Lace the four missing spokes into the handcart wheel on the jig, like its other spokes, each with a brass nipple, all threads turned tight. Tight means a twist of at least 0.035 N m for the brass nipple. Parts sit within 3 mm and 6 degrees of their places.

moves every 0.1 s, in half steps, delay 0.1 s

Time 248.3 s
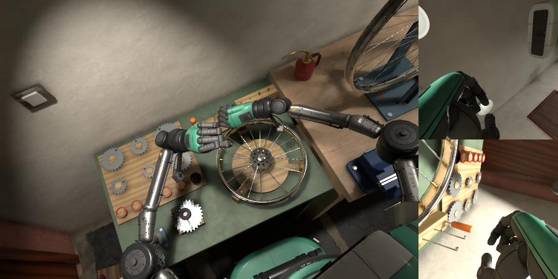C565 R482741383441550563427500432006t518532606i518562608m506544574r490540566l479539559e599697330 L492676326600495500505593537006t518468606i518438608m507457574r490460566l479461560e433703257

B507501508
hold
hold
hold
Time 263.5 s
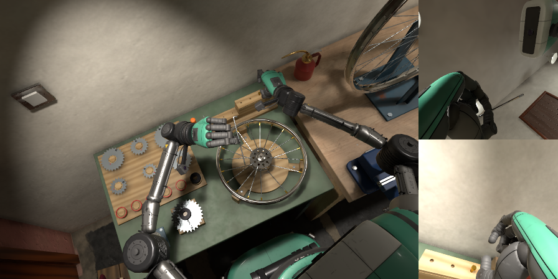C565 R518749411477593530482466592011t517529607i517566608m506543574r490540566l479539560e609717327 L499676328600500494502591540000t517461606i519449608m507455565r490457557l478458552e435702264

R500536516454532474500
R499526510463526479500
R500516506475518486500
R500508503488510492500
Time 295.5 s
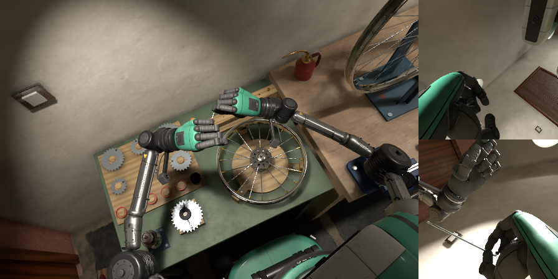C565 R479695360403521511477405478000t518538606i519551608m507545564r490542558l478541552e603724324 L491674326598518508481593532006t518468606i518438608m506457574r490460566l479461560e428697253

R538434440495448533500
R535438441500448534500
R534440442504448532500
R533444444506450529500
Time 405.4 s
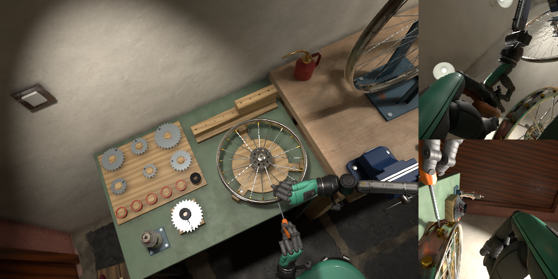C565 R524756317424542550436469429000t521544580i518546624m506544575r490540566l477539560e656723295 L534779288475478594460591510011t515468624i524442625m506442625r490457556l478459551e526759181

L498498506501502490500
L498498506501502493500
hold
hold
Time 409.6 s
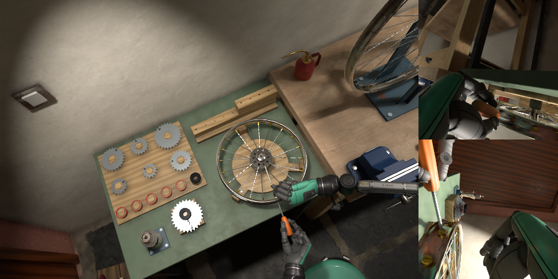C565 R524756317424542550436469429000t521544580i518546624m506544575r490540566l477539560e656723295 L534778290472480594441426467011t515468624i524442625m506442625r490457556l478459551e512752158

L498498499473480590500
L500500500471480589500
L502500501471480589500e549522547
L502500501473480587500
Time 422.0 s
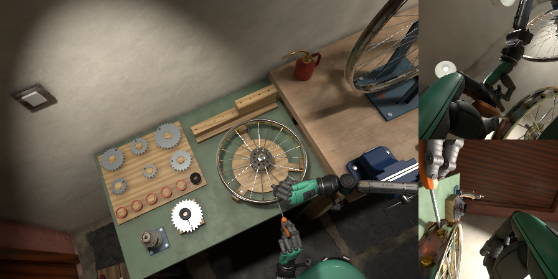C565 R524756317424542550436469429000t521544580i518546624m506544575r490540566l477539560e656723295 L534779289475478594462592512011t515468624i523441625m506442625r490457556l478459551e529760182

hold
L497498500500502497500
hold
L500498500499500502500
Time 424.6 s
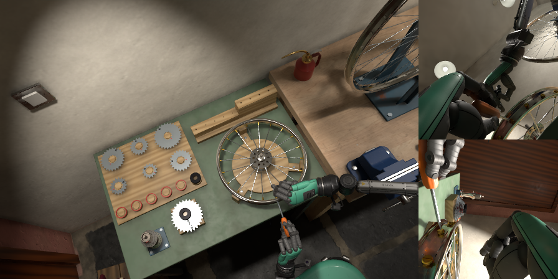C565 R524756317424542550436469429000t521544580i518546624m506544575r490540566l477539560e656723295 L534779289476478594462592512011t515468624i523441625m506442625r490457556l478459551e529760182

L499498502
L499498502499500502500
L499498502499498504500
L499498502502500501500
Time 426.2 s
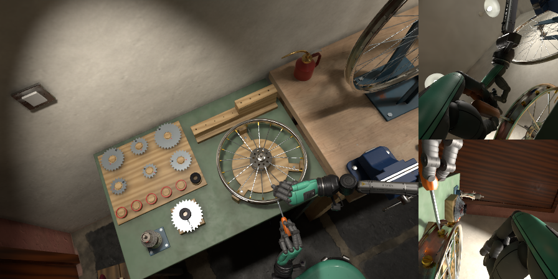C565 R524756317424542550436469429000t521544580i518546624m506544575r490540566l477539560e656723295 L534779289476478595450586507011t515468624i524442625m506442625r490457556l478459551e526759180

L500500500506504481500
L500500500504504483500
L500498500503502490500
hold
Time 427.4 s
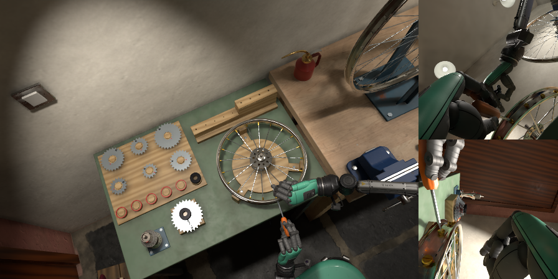C565 R524756317424542550436469429000t521544580i518546624m506544575r490540566l477539560e656723295 L533779289476478595462592512011t515468624i524442625m506442625r490457556l478459551e528759182

L502498501500500500500
L500498503499500504500
L499500502499500502500
L499498502500500497500
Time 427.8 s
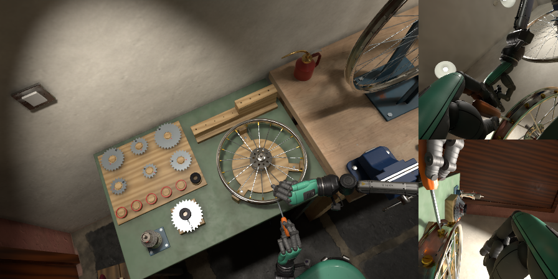C565 R524756317424542550436469429000t521544580i518546624m506544575r490540566l477539560e656723295 L533779289476477594461591512011t515468624i524442625m507442625r490457556l478459551e528759182

L499498504499500502500
L499498504498498511500
L499498504496496520500
L499500504493494523500
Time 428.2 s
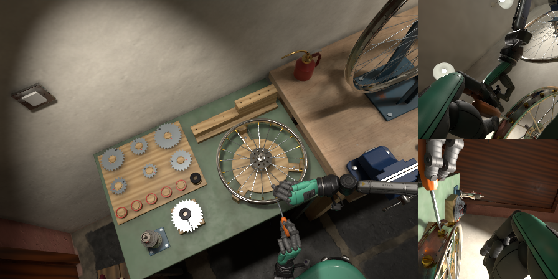C565 R524756317424542550436469429000t521544580i518546624m506544575r490540566l477539560e656723295 L533778289476478595459590511011t515468624i524442625m507442625r490457556l478459551e528759182

L497500503494496516500
hold
hold
L499498504
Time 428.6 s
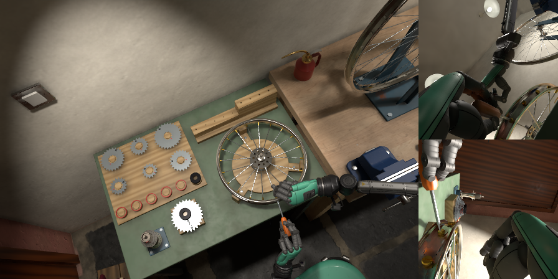C565 R524756317424542550436470429000t521544580i518546624m506544575r490540566l477539560e656723295 L533779289476478595448585507011t515468624i524442625m507442625r490457556l478459551e526759179

hold
hold
L499500502502502491500
L500500500506504481500
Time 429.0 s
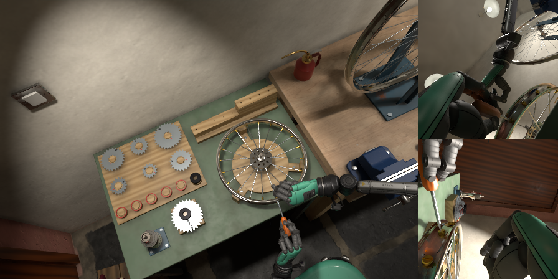C565 R524756317424542550436469429000t521544580i518546624m506544575r490540566l477539560e656723295 L533778290476478595448585507011t515468624i524442625m507442625r490457556l478459551e525759179

L500500500507504480500
L500500500504504483500
hold
hold
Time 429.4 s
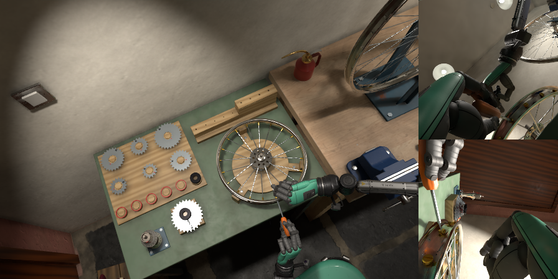C565 R524756317424542550436469429000t521544580i518546624m506544575r490540566l477539560e656723295 L533779289476478595460591512011t515468624i524442625m507442625r490457556l478459551e528759182

hold
L500498497
L500498497499500504500
hold
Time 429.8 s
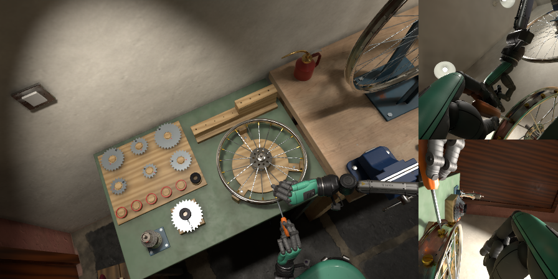C565 R524756317424542550436469429000t521544580i518546624m506544575r490540566l477539560e656723295 L533778289476478595461591512011t515468624i524442625m507442625r490457556l478459551e528759182

L498500499
hold
hold
hold
L501500498500500497500
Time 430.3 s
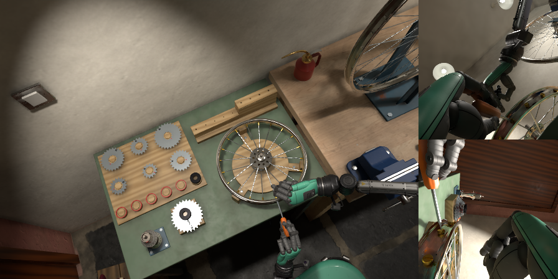C565 R524756317424542550436469429000t521544580i518546624m506544575r490540566l477539560e656723295 L533778289477478595460591512011t515468624i524442625m507442625r490457556l478459551e528759181

L503500500500500494500
hold
hold
hold
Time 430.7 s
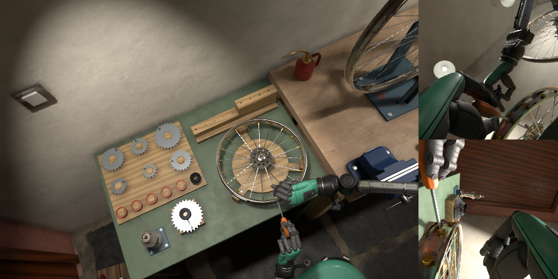C565 R524756317424542550436469429000t521544580i518546624m506544575r490540566l477539560e656723295 L533779289476478595462592511011t515468624i524442625m507442625r490457556l478459551e528759181

L498500499
L497500500502500501500
hold
hold
L500500503500502497500
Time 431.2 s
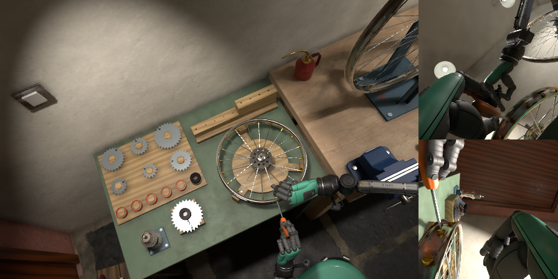C565 R524756317424542550436469429000t521544580i518546624m506544575r490540566l477539560e656723295 L533779289476478595461591512011t515468624i524442625m507442625r490457556l478459551e528759182

hold
L500498500500500500500
L499496502499498504500
L499498502502500501500
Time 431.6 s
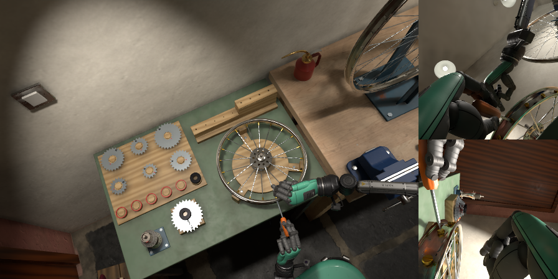C565 R524756317424542550436469429000t521544580i518546624m506544575r490540566l477539560e656723295 L533779289477478595462592512011t515468624i524442625m507442625r490457556l478459551e528759182

L499500502501500496500
L500500503500500497500
L500498503500500503500
L499498504498498509500
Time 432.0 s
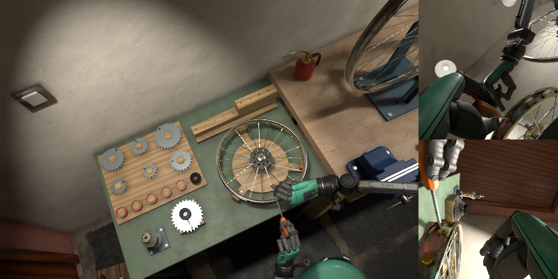C565 R524756317424542550436469429000t521544580i518546624m506544575r490540566l477539560e656723295 L533779289476478595463592512011t515468624i524442625m507442625r490457556l478459551e529759182

L499498504497498513500
L499498502496496517500
L499500502495494522500
L499500502495496515500
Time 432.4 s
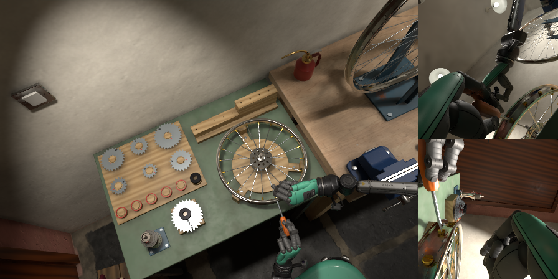C565 R524756317424542550436469429000t521544580i518546624m506544575r490540566l477539560e656723295 L533778290477478595454588510011t515468624i524442625m507442625r490457556l478459551e527759181

hold
hold
hold
L502498501494496519500
L502498501489490541500e467492471
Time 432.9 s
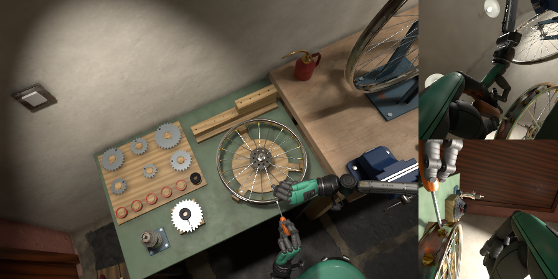C565 R524756317424542550436469429000t521544580i518546624m506544575r490540566l477539560e656723295 L533778290476478595448585507011t516468624i524442625m507442625r490457556l478459551e526759180

L502498501482484564500
L502498501475478581500
L502498501473478590500
L502498501473480590500
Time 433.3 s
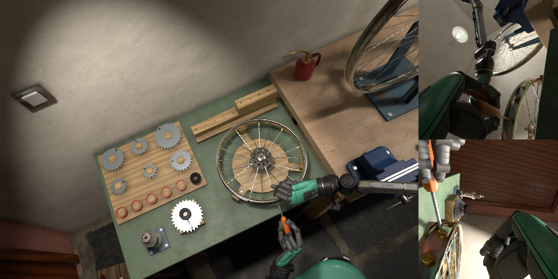C565 R524756317424542550436469429000t521544580i518546624m506544575r490540566l477539560e656723295 L533778290475480595417555490011t516468624i524442625m507442625r490457556l478459551e518757170

L500498500473480590500
L498498499473480593500
L500500500471482592500
L500500500473482590500
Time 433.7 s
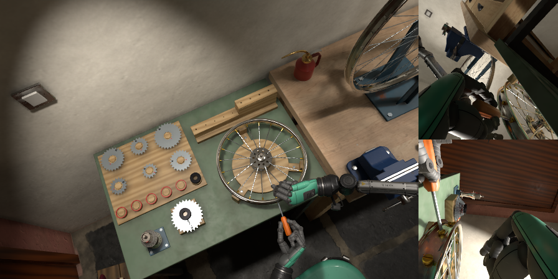C565 R524756317424542550436469429000t521544580i518546624m506544575r490540566l477539560e656723295 L533778290474481595405486471011t516468624i524442625m507442625r490457556l478459551e511752159

L498500499473482590500
L498500499473480590500e482492521
L498500499473480590500
L498500499471480589500e509514542
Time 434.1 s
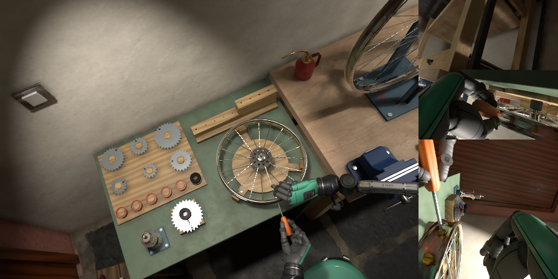C565 R524756317424542550436469429000t521544580i518546624m506544575r490540566l477539560e656723295 L533778290474481595435431468011t516468624i524442625m507442625r490457556l478459551e507750160

L498500499471480589500
L500500500473480590500
L500500500473478590500
L500500500473478587500
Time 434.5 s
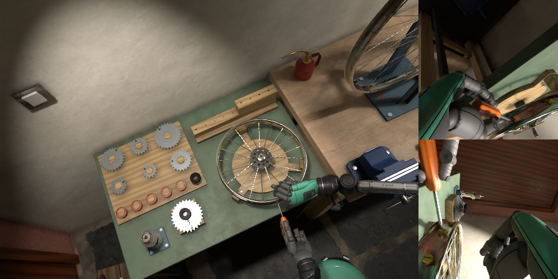C565 R524756317424542550436469429000t521544580i518546624m506544575r490540566l477539560e656723295 L533778290473482595498402481011t516468624i524442625m507442625r490457556l478459551e510753170

L502500501478484571500
L503502500485488551500
L501502496495494522500
L502502491500500497500
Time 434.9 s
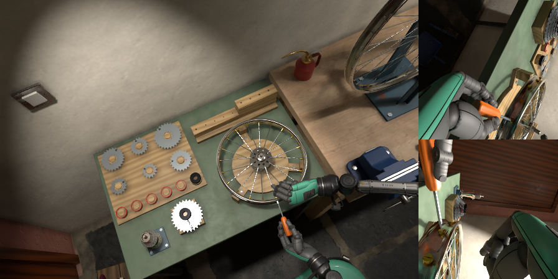C565 R524756317424542550436469429000t521544580i518546624m506544575r490540566l477539560e656723295 L533778290472482594558419502011t516468624i524442625m507442625r490457556l478459551e518757179

L501504490502502489500
L502504491503502487500
L502502494507502480500
L500500497510506467500
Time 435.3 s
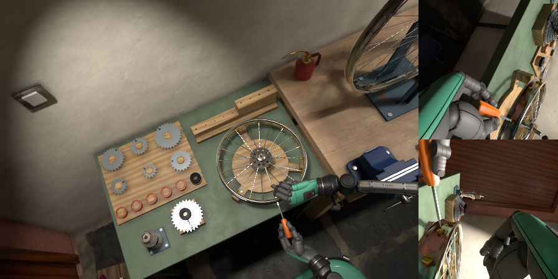C565 R524756317424542550436469429000t521544580i518546624m506544575r490540566l477539560e656723295 L534778288471482594554416501011t516468624i524442625m507442625r490457556l478459551e517757177

L498500499517512441500
L500502500525518416500
L500500500530520404500
L498498499530522404500
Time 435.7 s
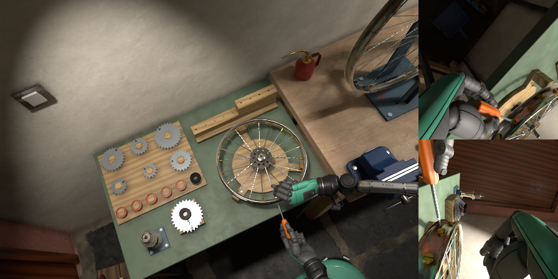C565 R524756317424542550436469429000t521544580i518546624m506544575r490540566l477539560e656723295 L534779288471483594514402486011t516468624i524442625m507442625r490457556l478459551e512754170

L500498500530522404500
L500500500529522401500
L500500500529522401500
L500500500528522403500
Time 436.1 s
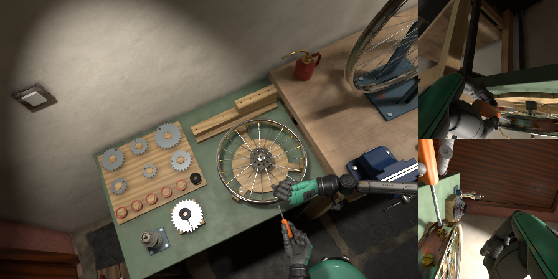C565 R524756317424542550436469429000t521544580i518546624m506544575r490540566l477539560e656723295 L534779288472482594452418470011t516468624i524442625m507442625r490457556l478459551e506749159

L500500500530522404500e534516495
L498500499530520404500
L497500500530520404500
L500500500530520404500
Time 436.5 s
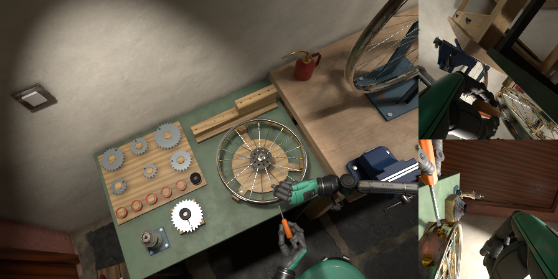C565 R524756317424542550436469429000t521544580i518546624m506544575r490540566l477539560e656723295 L534779288474482595405489472011t516468624i524442625m507442625r490457556l478459551e513752157

L500498500531522405500
L500498500531524405500
L499500502530524404500
L499500502527522410500
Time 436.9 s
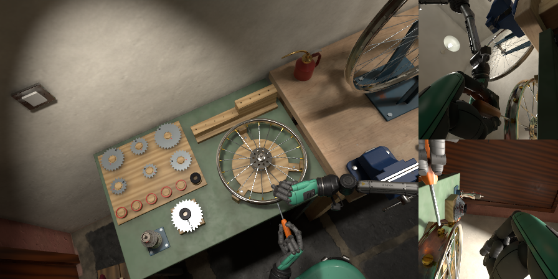C565 R524756317424542550436469429000t521544580i518546624m506544575r490540566l477539560e656723295 L533779288476480595420560493011t516468624i524442625m507442625r490457556l478459551e520757169

L502498501519516438500
L502498504509508468500
hold
L500498500
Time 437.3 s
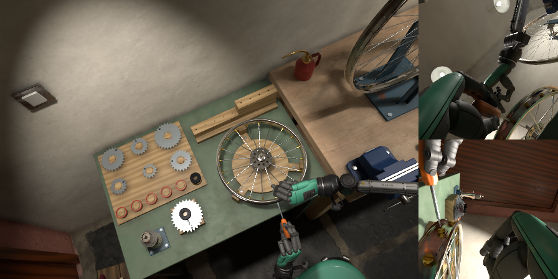C565 R524756317424542550436469429000t521544580i518546624m506544575r490540566l477539560e656723295 L533779288477478595458590511011t516468624i524442625m507442625r490457556l478459551e529760180

L500498500500498500500
hold
hold
hold
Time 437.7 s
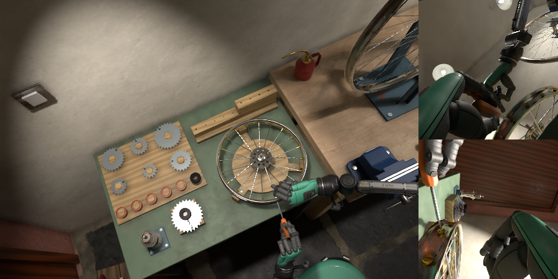C565 R524756317424542550436470429000t521544580i518546624m506544575r490540566l477539560e656723295 L533779288476478595459590511011t516468624i524442625m507442625r490457556l478459551e529760180

L502498501501502498500
L502498504501502496500
hold
L499500502
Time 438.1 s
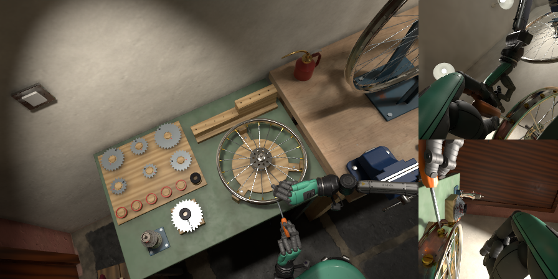C565 R524756317424542550436469429000t521544580i518546624m506544575r490540566l477539560e656723295 L533779289477478595460591512011t516468624i524442625m507442625r490457556l478459551e529760181

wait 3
L500498500
hold
hold
L499498502
L499498502501500498500t500480493i498510497
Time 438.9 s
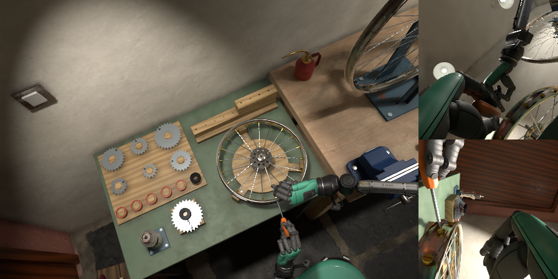C565 R524756317424542550436469429000t521544580i518546624m506544575r490540566l477539560e656723295 L533779289477478595460591512011t516468624i524442625m507442625r490457556l478459551e529760181

L499500502501500496500
L500500500500500500500
L500498500499500504500
L499498502499500502500
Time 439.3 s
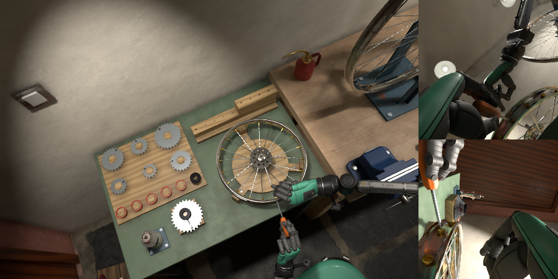C565 R524756317424542550436469429000t521544580i518546624m506544575r490540566l477539560e656723295 L533779289476478595461591512011t515468624i524442626m507442625r490457556l478459551e530760182

L499500502500500497500
L500498503500500503500
L499498504497498513500
L499498504496496520500
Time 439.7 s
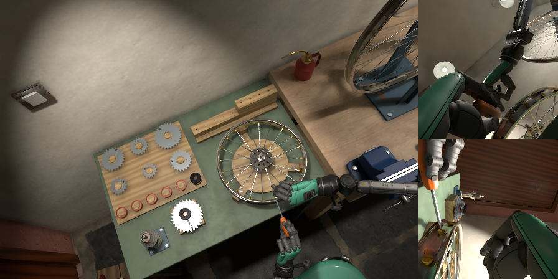C565 R524756317424542550436469429000t521544580i518546624m506544575r490540566l477539560e656723295 L533778289477478595460591512011t515468624i524442626m507442625r490457556l478459551e529760182

L499498504495494522500
L497498503497496516500
hold
L499498504499500502500t502480493i498510496
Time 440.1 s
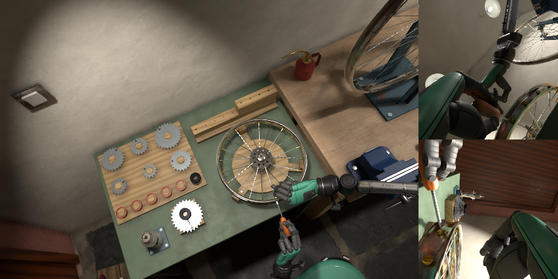C565 R524756317424542550436470429000t521544580i518546624m506544575r490540566l477539560e656723295 L533778289477477595448585507011t515468624i524442626m507442625r490457556l478459551e527759179

L499498504
hold
hold
L499500502502502491500
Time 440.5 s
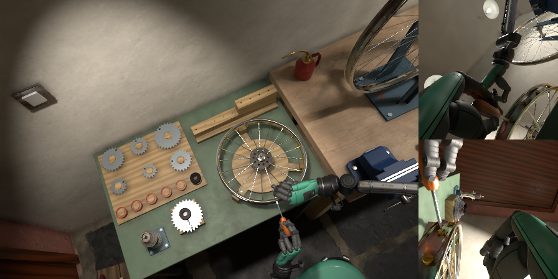C565 R524756317424542550436469429000t521544580i518546624m506544575r490540566l477539560e656723295 L533778289477478595447585507011t515468624i525442625m507442625r490457556l478459551e527759179

L500500500504504483500
L500498500506504481500
L501498498504504483500
L501500498503502490500
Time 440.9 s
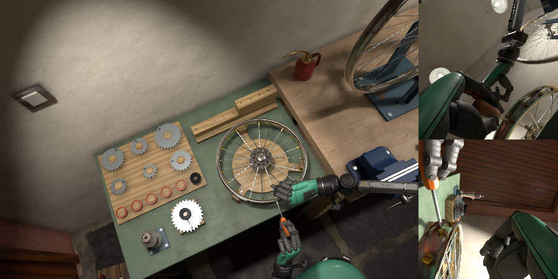C565 R524756317424542550436469429000t521544580i518546624m506544575r490540566l477539560e656723295 L533778289477478595456589510011t515468624i525442625m507442625r490457556l478459551e529760181

L500500500501500496500
Lt503480493
hold
hold
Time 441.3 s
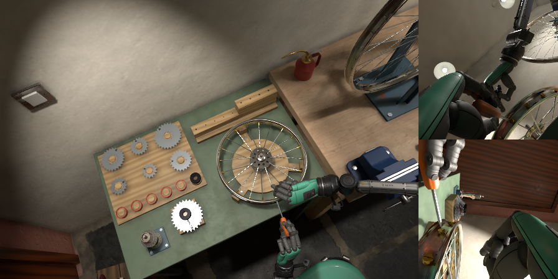C565 R524756317424542550436469429000t521544580i518546624m506544575r490540566l477539560e656723295 L533778289476478595461591512011t515468624i525442625m507442625r490457556l478459551e530760181

L498500499501502498500
L498502499501506496500
hold
hold
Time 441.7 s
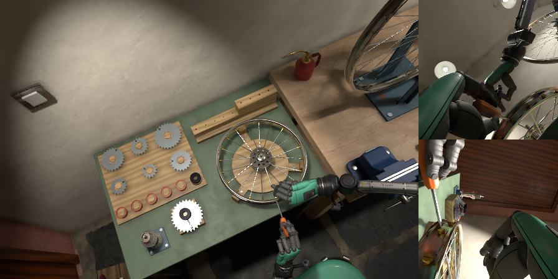C565 R524756317424542550436469429000t521544580i518546624m506544575r490540566l477539560e656723295 L533779289477477595462592513011t516468624i525442625m507442625r490457556l478459551e529760182

hold
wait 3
L502498501501500498500
L502498501499500502500
L500498500499498504500
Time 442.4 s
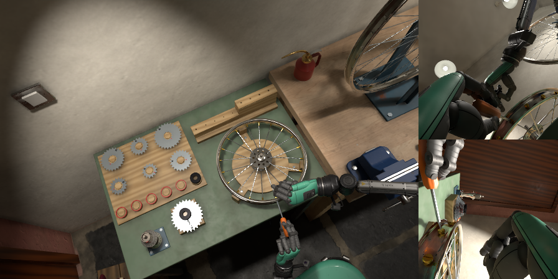C565 R524756317424542550436469429000t521544580i518546624m506544575r490540566l477539560e656723295 L533779289478477595463592513011t516468624i525442625m507442625r490457556l478459551e530760182

L498500499500500500500
hold
L500498503499500504500
L500498503497496513500
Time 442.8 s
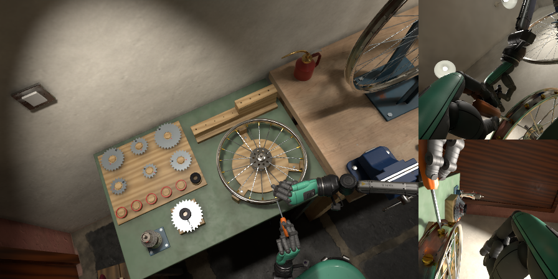C565 R524756317424542550436469429000t521544580i518546624m506544575r490540566l477539560e656723295 L533779289478478595463592513011t516468624i525442625m507442625r490457556l478459551e529760182

L499498502494496519500
L499500502495496522500
L500500500497496516500
hold
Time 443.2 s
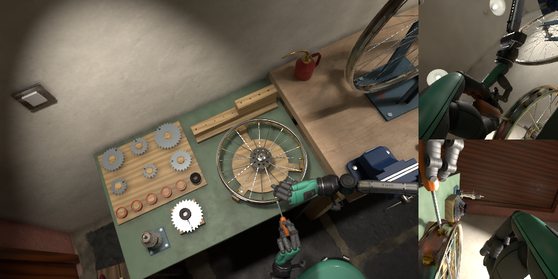C565 R524756317424542550436469429000t521544580i518546624m506544575r490540566l477539560e656723295 L533778290479478595451587509011t516468624i525442625m507442625r490457556l478459551e527759180

Lt504479493i497510496m498510496
L499498502
hold
hold
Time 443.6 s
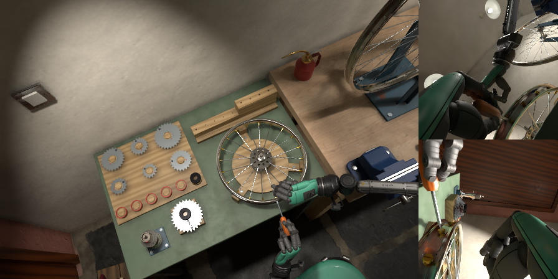C565 R524756317424542550436469429000t521544580i518546624m506544575r490540566l477539560e656723295 L533779290478478595449585508011t517468624i524441625m506443625r490457556l478459551e527759180

L500498500496496517500t501480493i498512495m500507496
L502498501489490538500e468492470
L503498500482484558500
L503498500477480575500
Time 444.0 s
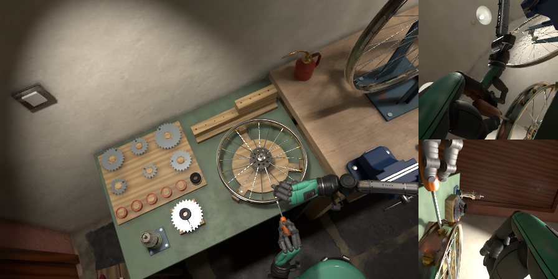C565 R524756317424542550436469429000t521544580i518546624m506544575r490540566l477539560e656723295 L533778290478479595437578503011t517468624i524441625m505443624r490457556l478459551e523759176

L503498500475480584500
L503498500474480586500
L503498500474482586500
L501498498475484584500
